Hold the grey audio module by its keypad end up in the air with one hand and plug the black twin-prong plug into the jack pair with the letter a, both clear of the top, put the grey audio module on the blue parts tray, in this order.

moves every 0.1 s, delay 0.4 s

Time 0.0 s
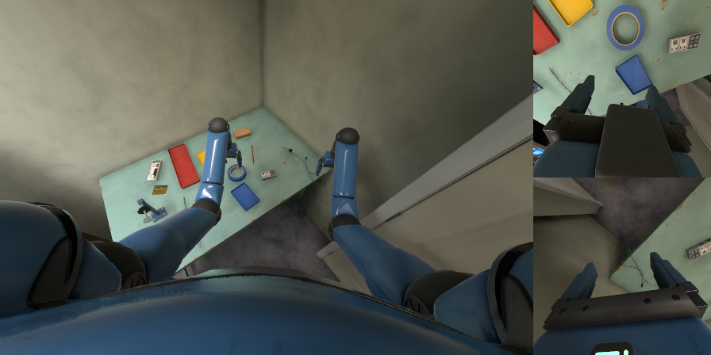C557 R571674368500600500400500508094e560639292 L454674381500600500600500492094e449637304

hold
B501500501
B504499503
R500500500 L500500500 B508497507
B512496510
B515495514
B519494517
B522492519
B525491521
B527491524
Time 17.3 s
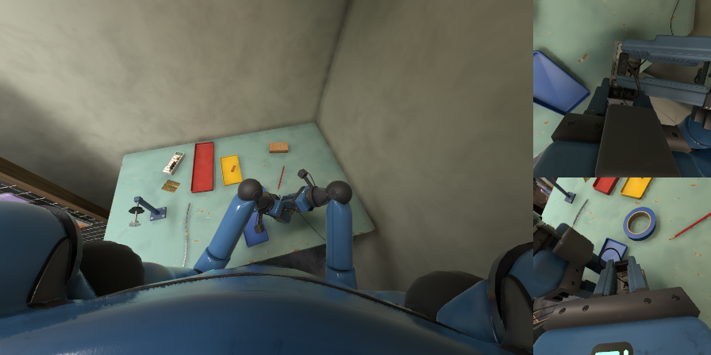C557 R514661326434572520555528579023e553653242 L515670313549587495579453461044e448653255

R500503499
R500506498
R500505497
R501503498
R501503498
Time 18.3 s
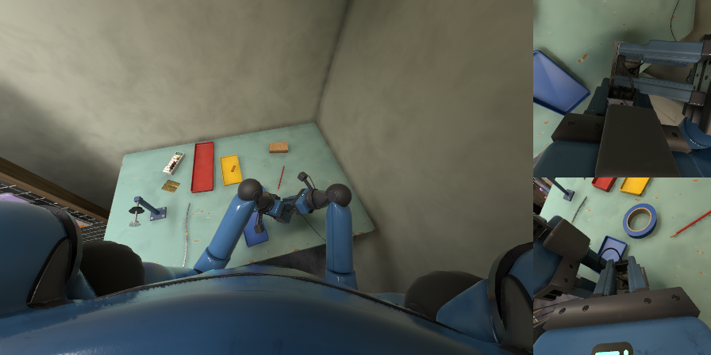C557 R514664325434572520555528579023e553653240 L515670313549587495579453461044e448653255

hold
hold
hold
R500503499
R501504498
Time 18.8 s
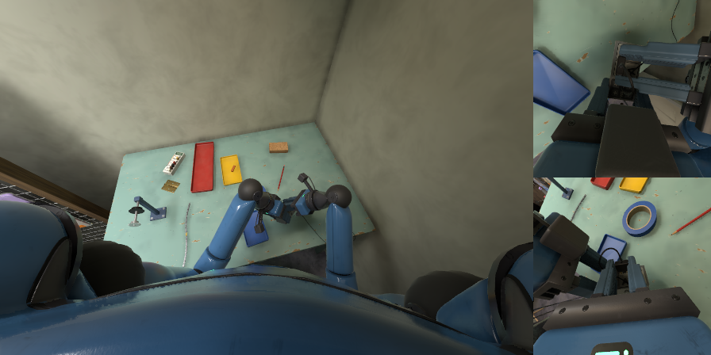C557 R514665324435573520555528579023e553653239 L515670313549587494579453461044e448653255

R501505497499501500500
R502506496
R502506496498501500500
R501507497497501500500
R501506497
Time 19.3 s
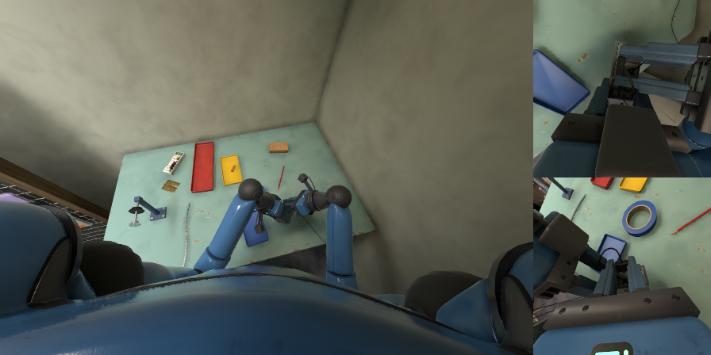C557 R515665324434573520555528578023e553653239 L515670313549587494579453461044e448653255

hold
hold
hold
hold
R501504497501498497500
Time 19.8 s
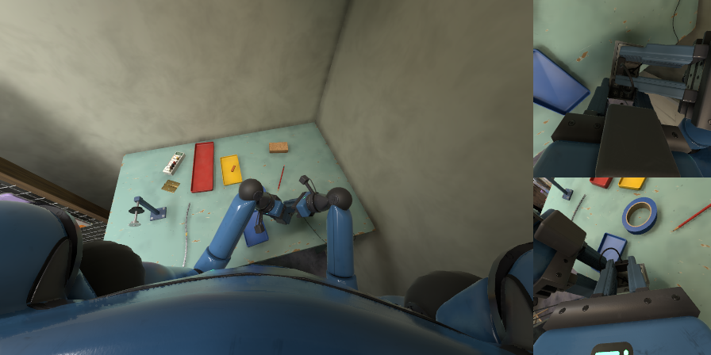C557 R515667323434572520556530577023e553653237 L515671312548587493579453461044e448653255

R501504497503497496500
R501505497502498497500
hold
R501505498496501500500
R501505498493503501500
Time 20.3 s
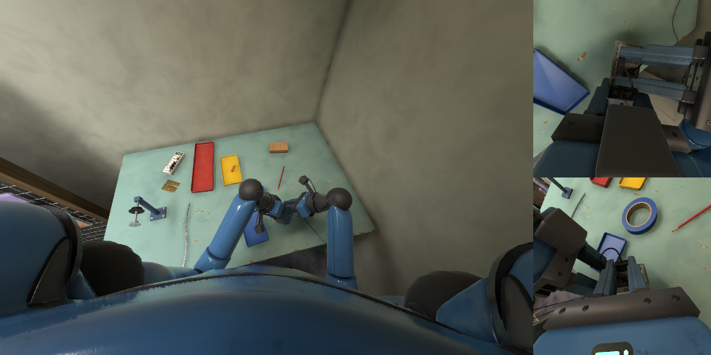C557 R515667323434573521555528579023e553653237 L515671312548587493579453461044e448653255

R501505499494503501500
R501504498498501500500
R500503497502498497500
R500503497505496496500
R500503498504497497500
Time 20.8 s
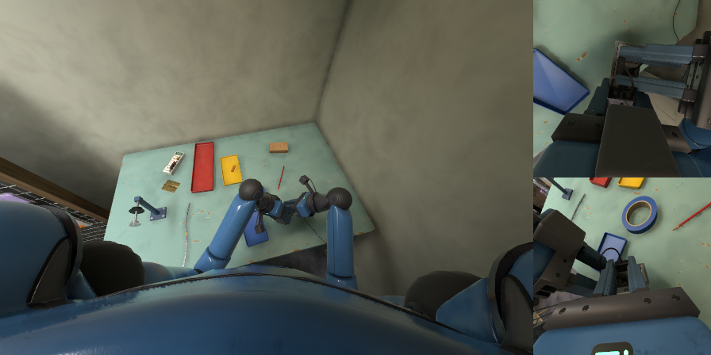C557 R515667323434572519557532576023e553653237 L515671312548587493579453461044e448653255

hold
R500503499497501500500
R501503499494503502500
R501503499495503501500
hold
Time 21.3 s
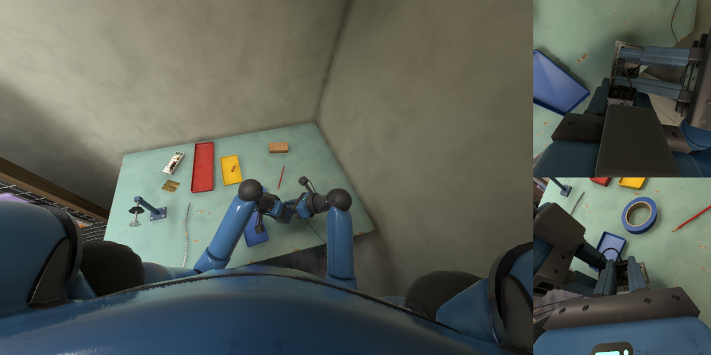C557 R515667323435573521555527579023e553653236 L515671313549587494579453461044e448653255

R500505497499499499500
R501506496501499498500
R501506496
hold
R500502499500499499500
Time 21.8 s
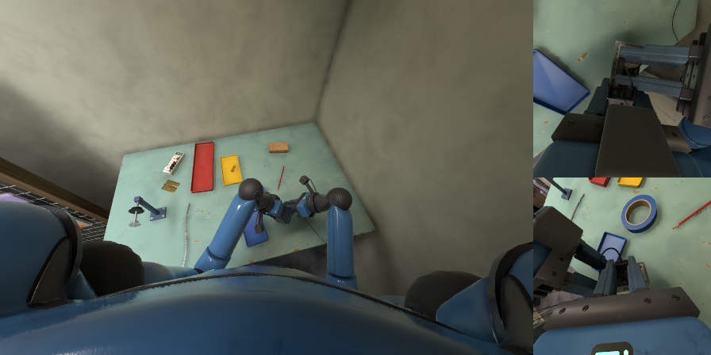C557 R515667323434572519557532576023e553653237 L515671312548587493579453461044e448653255

R499499501
R498496502501499499500
R497494503502499500500
hold
L500500499500500500500
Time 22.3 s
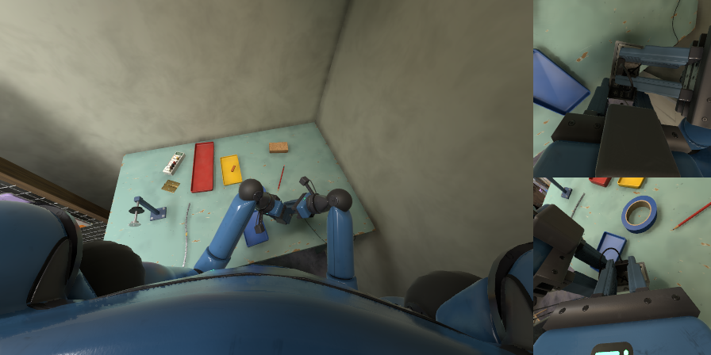C557 R515668323434572520556530577023e553653236 L515671312548587493579453461044e448653255

R499498501
hold
hold
R500500500500501500500
R500502499500500500510
R500502499500500500506
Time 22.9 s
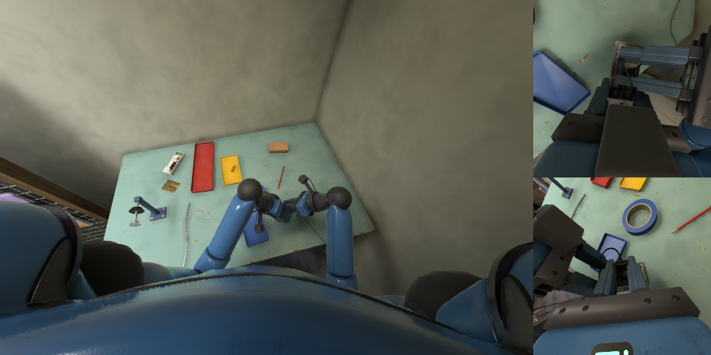C557 R515666324434572520555528578023e553653237 L515670313549587496579453461044e448653255

R500501500
hold
hold
hold
hold
hold
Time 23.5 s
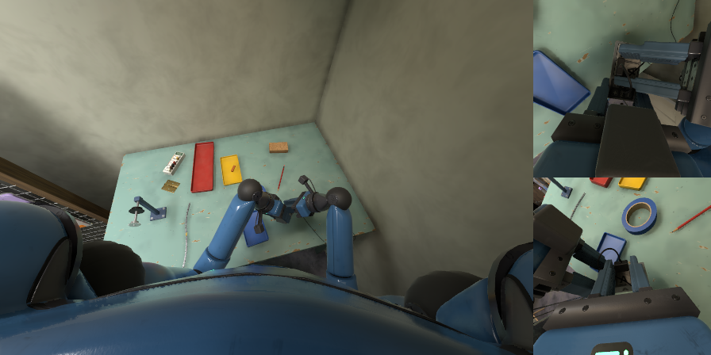C557 R515667324434573520555528578028e553653237 L515670313549587495579453461044e448653255

R504495499
R509491498
R515486498
R519482498 L499500500500499501500
R521481498 L494501499501495504500
R519485499499500500540 L487503498503490508500
R510491499499500500540 L479504498505484513500
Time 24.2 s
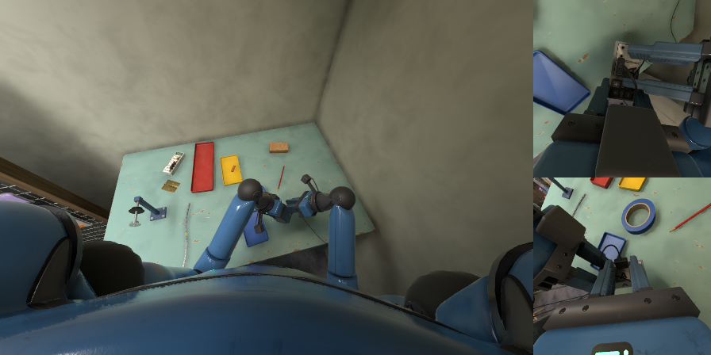C557 R518664323434573520555528578029e553653237 L515670313549587495579453461044e448653255

R503497499500500499540 L472506497507479517500
R500499500500500499540 L469508496509476517500
R499500500500500500540 L468510497510475516500
R500500500500500500538 L469514497512475515500
L470518497514476513500
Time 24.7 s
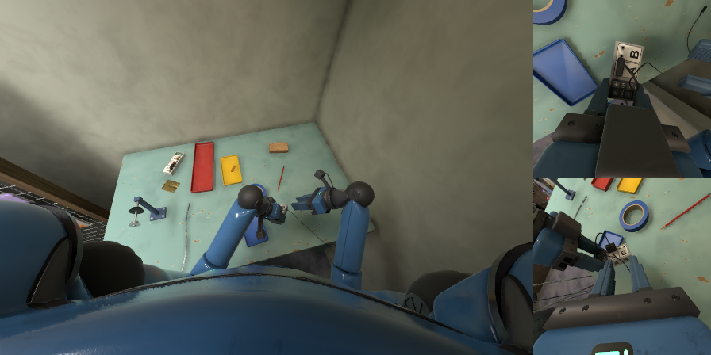C557 R526657322434573520556529578034e553653242 L508672312534594508592468475044e445653251

L474522498514479511500
L479523498512483508500
L485520498508489505500
L491515499505494503500
L496508499502497501500
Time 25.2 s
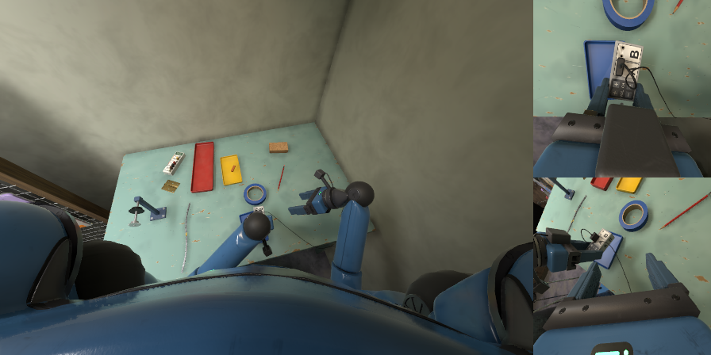C557 R526657323435573520556528578087e553653242 L491680310497593537598496518044e435652243

L499502500501499500500
hold
hold
hold
L500510499500501500500
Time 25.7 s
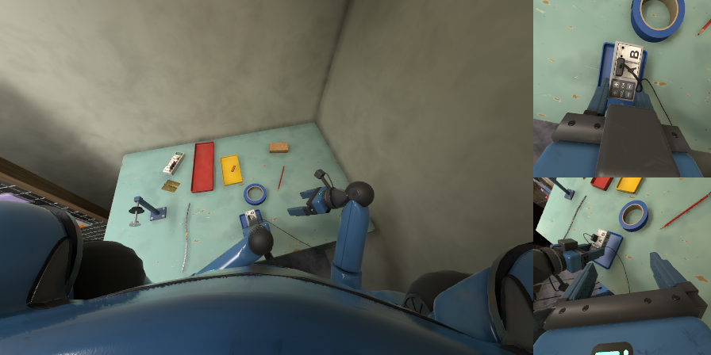C557 R526657323435573520556528578093e553653242 L485688310484588545595500532044e428651241

L500521499
L499524499500501500500
L500522499
L500517500
L500510500
hold
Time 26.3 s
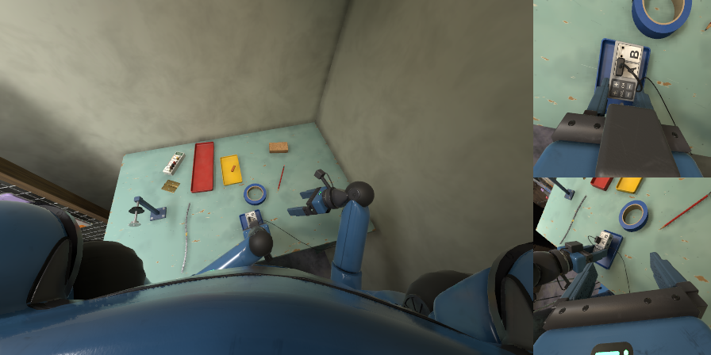C557 R526657323435573520556528578093e553653242 L485694310484588546595500532044e427650240

L500501500
hold
hold
L500501500500500500510
hold
hold
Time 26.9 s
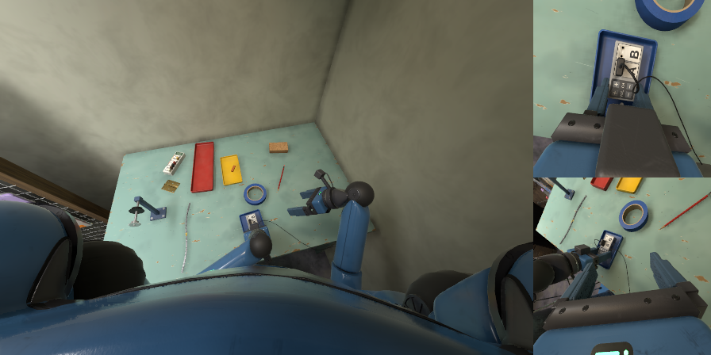C557 R526657323435573520556528578093e553653242 L485700310485588546595500531044e427650240

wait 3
L501494498499500500500
L502484493497500499500
L504473488494500498500
L505464484491500497500
L505462484491500497540
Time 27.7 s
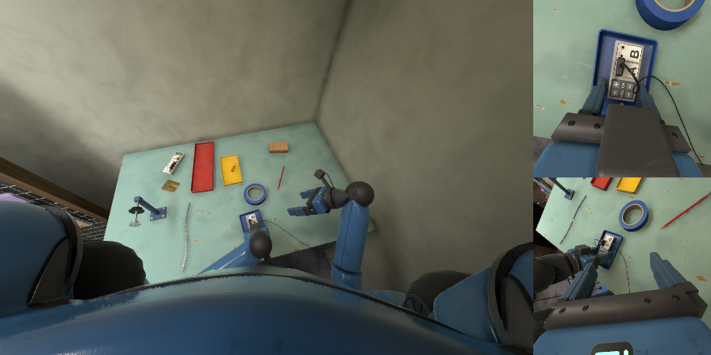C557 R526657323435573520556528578093e553653242 L485700310485588546595500531054e427650239

L504467486492500498500
L503478491494500499500
L501491496
L500498499
hold
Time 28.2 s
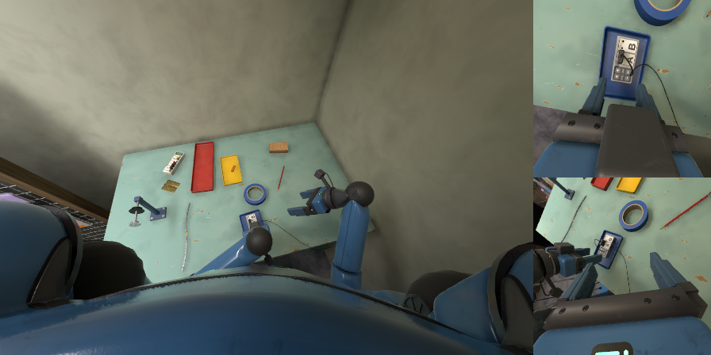C557 R526657323435573520556528578093e553653242 L487685303489593535595499531054e428651241

hold
hold
hold
hold
hold
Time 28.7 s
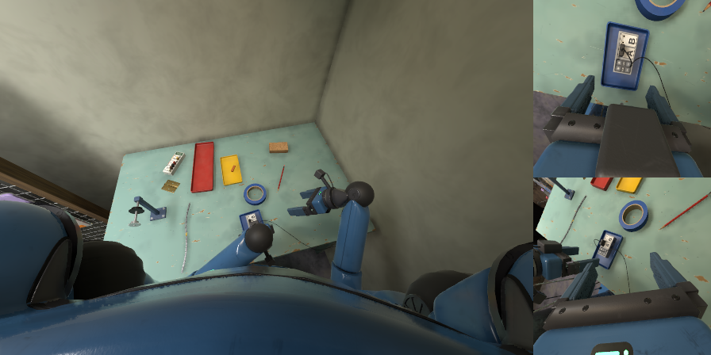C557 R526657323435573520556528578093e553653242 L488679301490595531595500531094e431651242

hold
hold
hold
hold
hold
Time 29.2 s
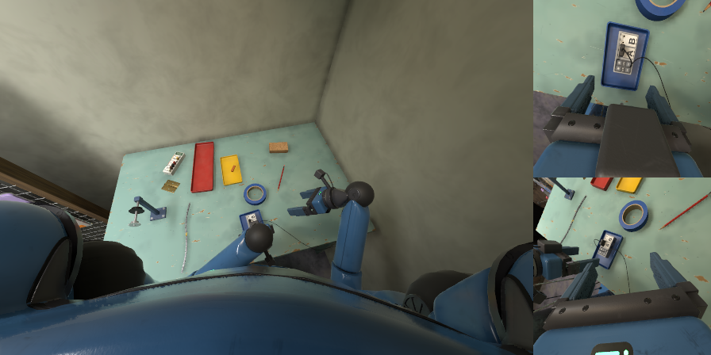C557 R526657323435573520556528578093e553653242 L488679301490595530595500531094e431651242

done
